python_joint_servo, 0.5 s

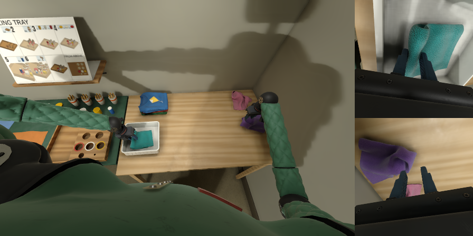R joints 14 24 -12 99 28 -99 -5, 735 -333 915, 13 4 -99, -34 94 0, 30. L joints 59 73 -116 115 57 -31 -109, 448 398 819, 9 -30 -95, 28 -91 31, 26. Torso joints 932. Base. Camera 130 19 1679, 53 12 -84, 23 -97 0
right.servo_j([0.249, 0.419, -0.208, 1.727, 0.482, -1.731, -0.083])
right.gripper.move(0.030)
left.servo_j([1.037, 1.280, -2.017, 2.013, 0.997, -0.533, -1.897])
left.gripper.move(0.026)
torso.move(0.932)
base.move(0.000, 0.000, 0.000)

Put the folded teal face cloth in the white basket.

left.servo_j([1.052, 1.293, -2.010, 2.046, 0.948, -0.638, -1.847])
